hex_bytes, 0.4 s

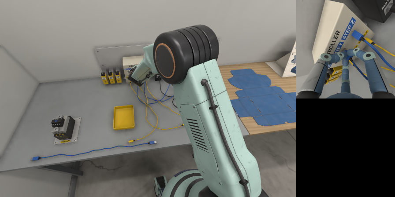R -73 562 629, -9 60 79, 6 80 -60, 4, tips 0 -3 143, 12 6 144, -12 7 144. Base. Head -8 54. Camera 1542, 0 81 59, 100 0 0

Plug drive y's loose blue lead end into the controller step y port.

8007EB820800800800FFF7F376885999C8A598E66E8A9977800800800800800
